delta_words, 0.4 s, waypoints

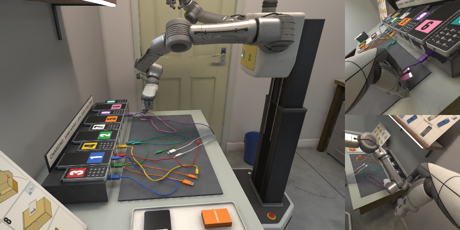R 22 -32 1288, 13 98 -12, -71 0 -70, 12, tips 16 31 122, 18 71 124, 7 47 80, -11 44 71. L -136 455 1029, -8 100 -5, 10 6 99, 2, tips 18 -38 122, 19 -64 123, 7 -49 68, -11 -47 60. Base. Camera 487, 0 41 91, 100 0 0

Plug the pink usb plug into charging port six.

R right 0 tipaway 0 close 1t500499500i500500500m500500500r500500500 L right 69 up 136 away 26 tipaway 3 ccw 8 tipleft 1 close 2t503475489i505522487m500501500r500501500 B500500500
